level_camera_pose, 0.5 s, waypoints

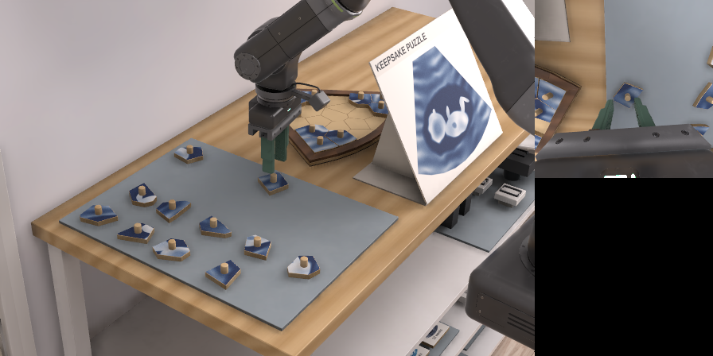R 19 819 1356, 0 100 1, -47 0 -88, 37. Base. Camera 874, 0 53 85, 100 -1 0
R505705589500600501453500412037 B500500500

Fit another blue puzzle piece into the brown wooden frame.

R504706587500600500452500412037
